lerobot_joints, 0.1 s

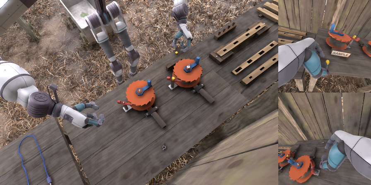R joints 48 79 -48 100 125 -30 4, 655 -393 213, 1 75 -66, 100 -1 0, 16, tips 24 32 133, 26 84 135, 9 54 93. L joints -1 66 -25 122 8 -20 102, 488 251 21, 19 -68 -70, -97 -26 -1, 14, tips 24 -34 133, 26 -82 136, 8 -54 93. Torso joints 528. Base. Camera 1024 -332 910, -43 18 -88, 57 81 -11
{"right_j1.pos": 47.6, "right_j2.pos": 78.5, "right_j3.pos": -47.7, "right_j4.pos": 99.7, "right_j5.pos": 125.1, "right_j6.pos": -30.3, "right_j7.pos": 4.5, "right_grip.pos": 14, "right_thumb_x.pos": 24.2, "right_thumb_y.pos": 32.4, "right_thumb_z.pos": 133.2, "right_index_x.pos": 25.7, "right_index_y.pos": 84.3, "right_index_z.pos": 134.9, "right_middle_x.pos": 8.6, "right_middle_y.pos": 54.3, "right_middle_z.pos": 92.7, "left_j1.pos": -0.6, "left_j2.pos": 65.7, "left_j3.pos": -25.4, "left_j4.pos": 121.9, "left_j5.pos": 8.2, "left_j6.pos": -19.5, "left_j7.pos": 101.9, "left_grip.pos": 12, "left_thumb_x.pos": 23.9, "left_thumb_y.pos": -33.8, "left_thumb_z.pos": 133.0, "left_index_x.pos": 25.6, "left_index_y.pos": -82.5, "left_index_z.pos": 135.6, "left_middle_x.pos": 8.4, "left_middle_y.pos": -54.0, "left_middle_z.pos": 92.9, "t1.pos": 528.4, "forward.pos": 0.0, "left.pos": 0.0, "turn_left.pos": 0.0}

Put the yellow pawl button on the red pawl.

{"right_j1.pos": 47.6, "right_j2.pos": 78.5, "right_j3.pos": -47.7, "right_j4.pos": 99.6, "right_j5.pos": 125.1, "right_j6.pos": -30.3, "right_j7.pos": 4.5, "right_grip.pos": 14, "right_thumb_x.pos": 24.3, "right_thumb_y.pos": 31.8, "right_thumb_z.pos": 133.2, "right_index_x.pos": 25.7, "right_index_y.pos": 84.2, "right_index_z.pos": 134.8, "right_middle_x.pos": 8.6, "right_middle_y.pos": 54.5, "right_middle_z.pos": 92.2, "left_j1.pos": 1.2, "left_j2.pos": 64.7, "left_j3.pos": -27.3, "left_j4.pos": 121.3, "left_j5.pos": 8.8, "left_j6.pos": -20.2, "left_j7.pos": 101.0, "left_grip.pos": 12, "left_thumb_x.pos": 24.0, "left_thumb_y.pos": -33.8, "left_thumb_z.pos": 133.8, "left_index_x.pos": 25.3, "left_index_y.pos": -82.5, "left_index_z.pos": 135.5, "left_middle_x.pos": 8.4, "left_middle_y.pos": -54.0, "left_middle_z.pos": 93.1, "t1.pos": 528.4, "forward.pos": 0.2, "left.pos": 0.0, "turn_left.pos": 0.0}
